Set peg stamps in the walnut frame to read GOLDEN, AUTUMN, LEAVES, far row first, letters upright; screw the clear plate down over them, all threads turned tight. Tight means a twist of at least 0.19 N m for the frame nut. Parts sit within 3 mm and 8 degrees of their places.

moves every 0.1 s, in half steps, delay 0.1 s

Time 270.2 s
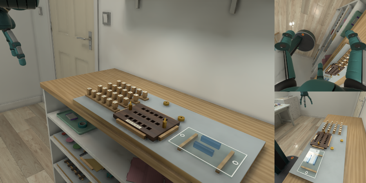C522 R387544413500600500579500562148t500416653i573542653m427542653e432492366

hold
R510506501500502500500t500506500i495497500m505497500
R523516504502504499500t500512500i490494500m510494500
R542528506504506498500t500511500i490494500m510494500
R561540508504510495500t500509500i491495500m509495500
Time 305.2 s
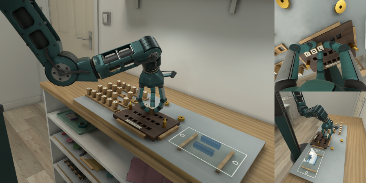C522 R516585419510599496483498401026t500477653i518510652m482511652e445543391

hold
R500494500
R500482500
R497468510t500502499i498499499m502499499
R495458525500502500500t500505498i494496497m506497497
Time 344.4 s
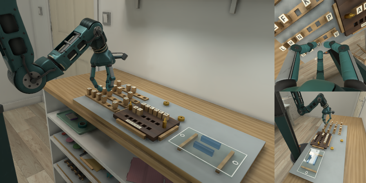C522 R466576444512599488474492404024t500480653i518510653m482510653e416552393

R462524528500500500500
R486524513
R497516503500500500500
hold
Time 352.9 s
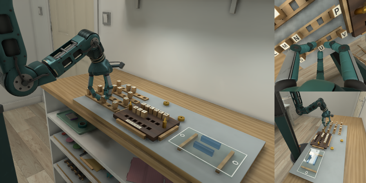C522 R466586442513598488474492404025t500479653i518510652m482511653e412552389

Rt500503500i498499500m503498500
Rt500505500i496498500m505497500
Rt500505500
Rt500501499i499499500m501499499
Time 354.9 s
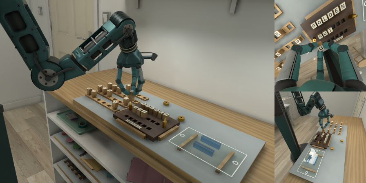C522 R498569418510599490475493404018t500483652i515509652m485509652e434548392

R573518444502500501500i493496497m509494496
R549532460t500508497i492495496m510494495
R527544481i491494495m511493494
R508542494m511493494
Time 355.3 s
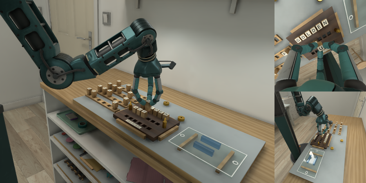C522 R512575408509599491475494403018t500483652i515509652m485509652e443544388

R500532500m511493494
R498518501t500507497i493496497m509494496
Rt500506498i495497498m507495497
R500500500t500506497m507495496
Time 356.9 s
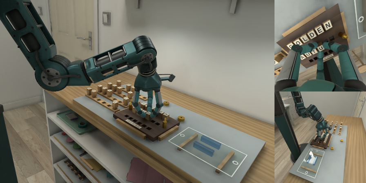C522 R512585407509599493478495403018t500482652i515509652m485509652e440546387

Rt500499500i501501500m499501500
Rt500498500i502501500m498501500
Rt500498500i502501500m498501500
Rt500497500i503502500m497501500
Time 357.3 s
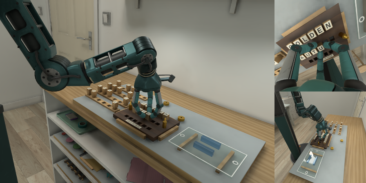C522 R512585407509599493478495403022t500480652i517510652m483510653e440546387

Rt500497500i502501500m497502500
hold
Ri501501501
R500498500
R500486500
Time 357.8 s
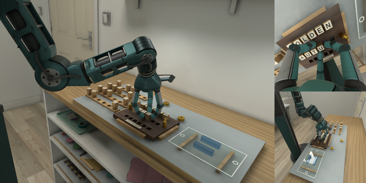C522 R512585407509599493478495403029t500477652i519511652m480512653e440546387

R497472503t500502500i498499500m502499500
R487462517t500503499i495497498m505497498
R471458533t500502500i498499500m502499500
R451468559498500499500t500502500i496498499m503498499
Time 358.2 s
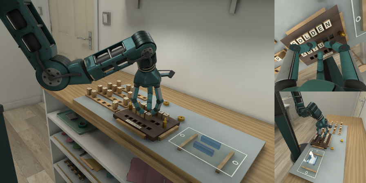C522 R511580409510599493478495403026t500479652i518511652m481511652e440545387

R436482577498502499500t500500501i501501501m499501501
R429492585498502499500
R426498587498502499500
R428500587
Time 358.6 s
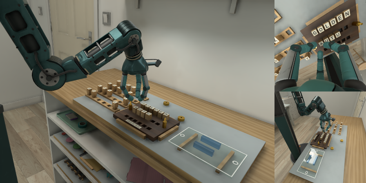C522 R499576423510599492477494403023t500480653i517510652m483510652e434548392

R429500585498502499500
R429500585
R428500587
R428502589501500498500
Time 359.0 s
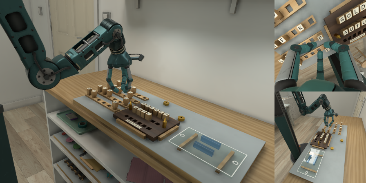C522 R484576442511599490476492403024t500480653i518510653m482510653e426549397

R429504585499502498500
R433510578
R443518566
R464524544500500500500
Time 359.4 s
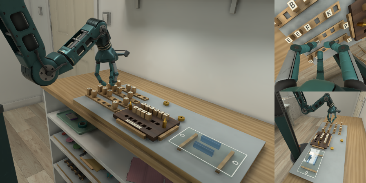C522 R468577460512599488475492404024t500480653i518510653m482510653e422549403

R484524520
R496516505500502500500
hold
hold
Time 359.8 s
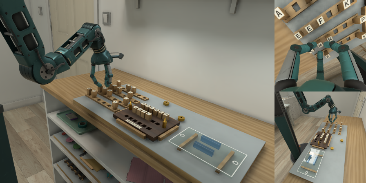C522 R464581466512598488474491404024t500480653i518510653m482510653e420549405

R500500500
R500502500
R500512500
R500522500501498498500
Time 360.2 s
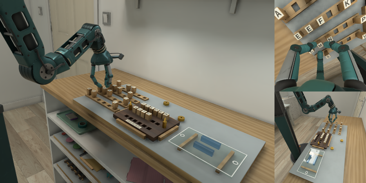C522 R464582466512599488474491404024t500480653i518510653m482510653e420549404

R500522500
R500516500
R500510500
hold
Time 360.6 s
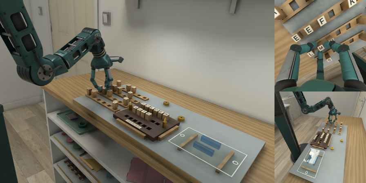C522 R464586466513598488475492404024t500480653i518510653m482510653e419549403

hold
Rt500503500i497498500m503499500
Rt500506500i495497500m504497500
hold
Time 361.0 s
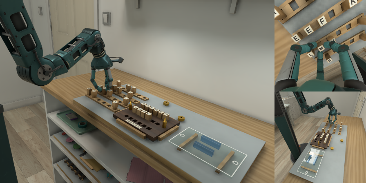C522 R464586466513598488475492404022t500481653i517510653m483510653e419549403

Rt500501499i498499499m501499499
Rt500504498i494497497m506497497
Rt500507496i490495494m510494494
R500498500t500509496i489494494m512493494
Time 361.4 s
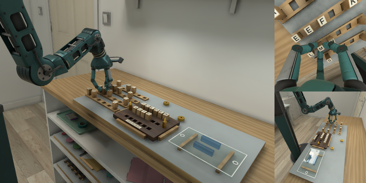C522 R464586466513598488475492404019t500483653i515509653m484509653e419549403

R500486500
R500472500t500509496i494497497
R504452495
R513438485499500502500i495497498m511493494
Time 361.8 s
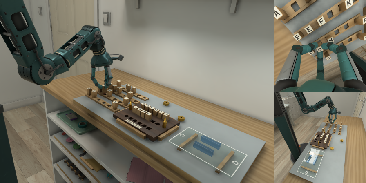C522 R464582466513598488475492404015t500483652i511506650m485509652e419549404

R529440467m511493494
R547454447
R560472430501500502500m511492495
R568484420m510492494
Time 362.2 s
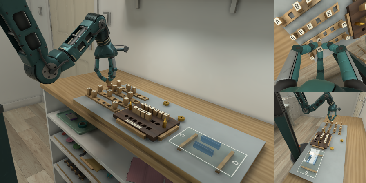C522 R471571457512599489475492404015t500483652i511507651m485509652e423548405

R571494417m510492494
R571500417m510492494
R571500417500500500500m510492495
R571500417i495497498m510491495
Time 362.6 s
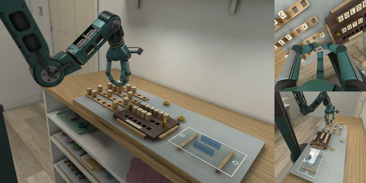C522 R486570440511599490475493403015t500483652i511507651m485509652e429548399

R571500417500500500500m510491494
R571500417499500502500i496498498m510491494
R571500417m510491494
R571500417500500500500m510491494
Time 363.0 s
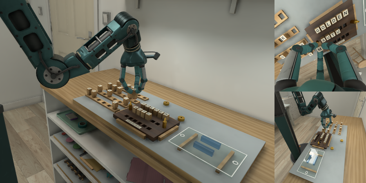C522 R501569422510599490475493403015t500483652i511507651m485509652e436546394

R568508420502498501500m510491494
R561516428t499510495m510490494
R541532452500500500500t499510495m510490494
R520544475m509490494
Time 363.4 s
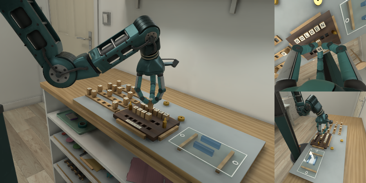C522 R515572406510599491476494403015t500483652i512507651m485509652e445543388

R507542492t499509496m509490494
R500534500t499509496i497498499m509490494
R499518502t499509496m509490494
R500506500t499509496m509490494
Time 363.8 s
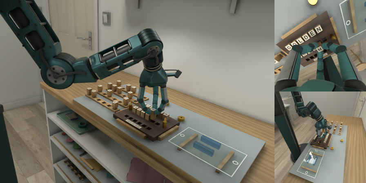C522 R516580404509599491476494403015t500484652i512507651m485509652e445543386

R500500500t499509496m509490494
Rt499509496m509490494
Rt499509496m509490494
Rt499509496i497499499m509490494
Rt499509496m509489494
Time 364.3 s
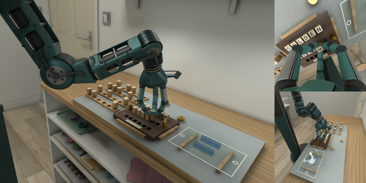C522 R516581404510599491476494403015t500483652i512507652m485509652e444544386

R500498500t499509496m509489494
Rt499509496m509489494
Rt499509496m509489494
Rt499509496i498499499m509489494
Rt499509496m509489494
R501502498503500503500t499509496m509489494
R504504495506500508500t499509496m509489494
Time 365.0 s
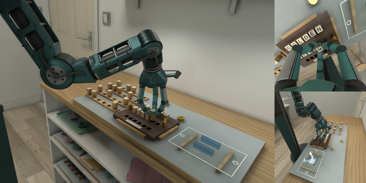C522 R516580404510599491476494403015t500483652i512507652m485509652e444544386

R504506493508500509500t499509496m509489494
R503508497t499509496m509489494
R500510500t499509496m509489494
R499514502t499509496m509489494
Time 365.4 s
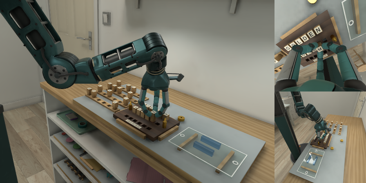C522 R517582403505600495476497403015t500483652i512507652m485509652e447543385

R498518499t499509496m509489494
R500516500t499509496m509489494
R500512500t500505498i499499499m505494497
Rt500500501i499500500m501500500
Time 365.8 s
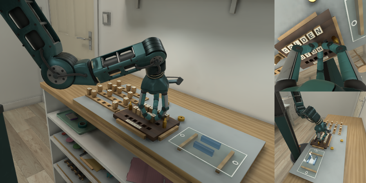C522 R517585403505600495476497403015t500483652i512507652m485509652e446543385

Rt500499500i501501500m499500500
Rt500499500i502501500m499501500
Rt500498499i503501500m498501500
Rt500497499i503502500m498501499
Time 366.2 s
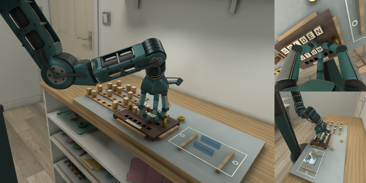C522 R517586403505600495476497403019t500481653i513508652m483510653e446543385

Rt500495499i506503500m496502499
Ri505503501m497502500
Rm498501501
Rt500500501
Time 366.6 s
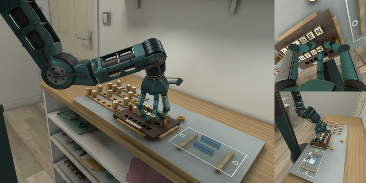C522 R517586403505600495476497403029t500476652i518511652m480512652e445543385

R500492500i502501500
R500480500
R494466507t500501500i498499500m503498499
R484458518499496502500t500501500i499500501m502499500
R467462540499492502500
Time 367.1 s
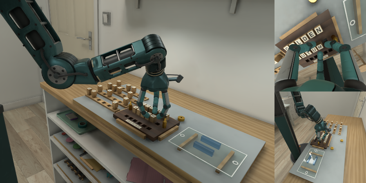C522 R516582404505600495476497403029t500477653i520511652m480512653e446543385

R450472564501488502500
R435486579501488502500
R431494584501488502500
R429500585503488503500
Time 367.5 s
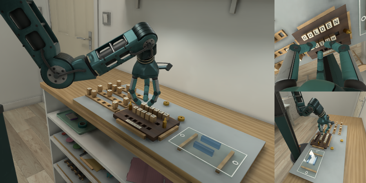C522 R507576416505600496483497401027t500478653i519511653m481511653e442545389

R431500584503486503500
R431500584503486503500
R431500584503488503500
R431502586501488502500
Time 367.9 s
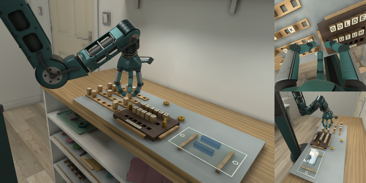C522 R492575434503600498493498400027t500478653i519511653m481511653e434547395

R431502586501488502500
R432506580503488503500
R440512570503486503500
R455520553503488503500
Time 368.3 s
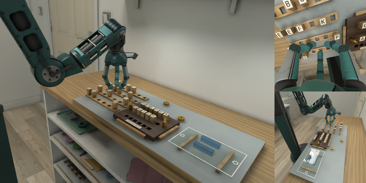C522 R477576452502600499502499400027t500478653i519511653m481511653e429548400

R477524529503490503500
R493520510
hold
hold
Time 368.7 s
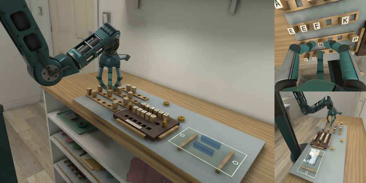C522 R471580459500600500509500400027t500478653i519511653m481511653e427548401

hold
hold
R500512500
R500524500498498499500
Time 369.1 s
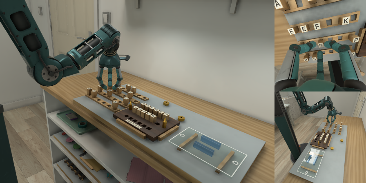C522 R471581459500600500509500400027t500478653i519511653m481511653e427548401

R501524498
R500516500500500500500
R500508500
hold
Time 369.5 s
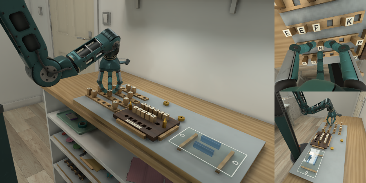C522 R471585459500600500510500400027t500478653i519511653m481511653e426549400

hold
R500500500t500503500i496498500m503498500
Rt500506500i494497500m505497500
Rm505497500
Rt500506499i494497499m505497499
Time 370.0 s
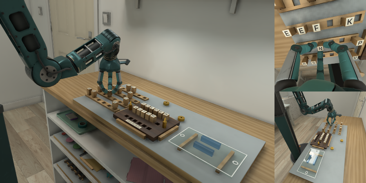C522 R471585459500600500509500400020t500481653i516509653m484509653e426549400

Rt500503499i495497498m504498498
Rt500506497i491495495m508495495
Rt500509495i487493492m512493493
hold
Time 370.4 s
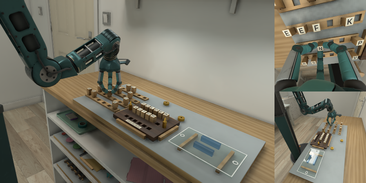C522 R471585459500600500510500400017t500483653i514508653m485508653e426549400

R500498500
R500488500i489494494
R500472500
R504450495
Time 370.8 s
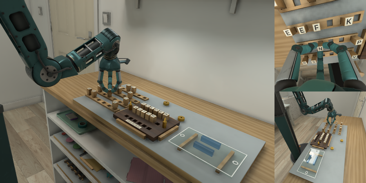C522 R471584459500600500510500400017t500483652i514508652m486508652e426549400

R510434488
R525434472
R539446451
R555466435
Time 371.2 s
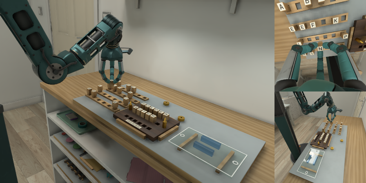C522 R474571455500600500510500400017t500483652i514508652m486508652e430547402

R564486423
R570500419
R571506417
R571508417
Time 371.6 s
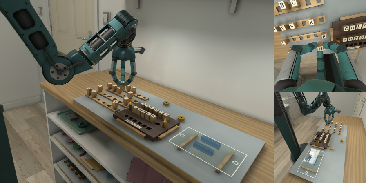C522 R488568439500600500510500400017t500483652i514508652m486508652e438545398

R571508417
R571508417
R570508419
R570506419
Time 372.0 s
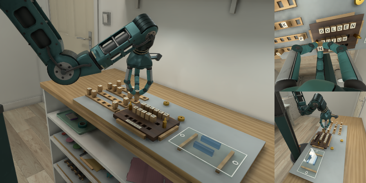C522 R503570421500600500510500400017t500483652i514508652m486508652e446542392

R568508418
R562510424
R552514436
R533522460
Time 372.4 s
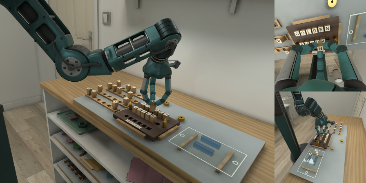C522 R517572404500600500510500400017t500483652i514508652m486508652e456537385

R516530480
R506532495
R500530500
R499518502
